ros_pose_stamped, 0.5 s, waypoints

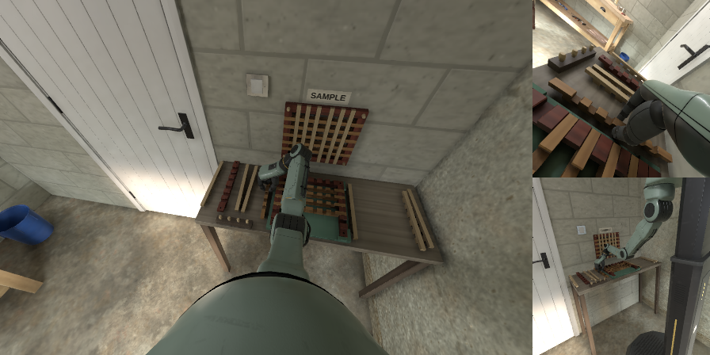R 704 9 27, 0 4 -100, 13 99 4, 2, tips 19 41 149, 21 72 151, 8 52 89, -13 48 80. Base. Head 1 49. Camera 108 2 796, 66 1 -76, 2 -100 0
pose: {position: {x: 0.7038, y: 0.0094, z: 0.0272}, orientation: {x: 0.065, y: 0.998, z: 0.020, w: 0.000}}
gripper: {position: 0.0023}
thumb: {thumb_x: 0.0194, thumb_y: 0.0408, thumb_z: 0.1493}
index: {index_x: 0.0213, index_y: 0.0720, index_z: 0.1507}
middle: {middle_x: 0.0079, middle_y: 0.0524, middle_z: 0.0892}
ring: {ring_x: -0.0133, ring_y: 0.0482, ring_z: 0.0795}
base: {forward: 0.0000, left: 0.0000, turn_left: 0.000}
head: {pan: 0.022, tilt: 0.856}

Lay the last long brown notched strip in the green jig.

pose: {position: {x: 0.7034, y: 0.0089, z: 0.0503}, orientation: {x: 0.065, y: 0.998, z: 0.020, w: 0.000}}
gripper: {position: 0.0000}
thumb: {thumb_x: 0.0204, thumb_y: 0.0527, thumb_z: 0.1448}
index: {index_x: 0.0231, index_y: 0.0593, index_z: 0.1470}
middle: {middle_x: 0.0079, middle_y: 0.0525, middle_z: 0.0823}
ring: {ring_x: -0.0133, ring_y: 0.0486, ring_z: 0.0736}
head: {pan: 0.022, tilt: 0.859}
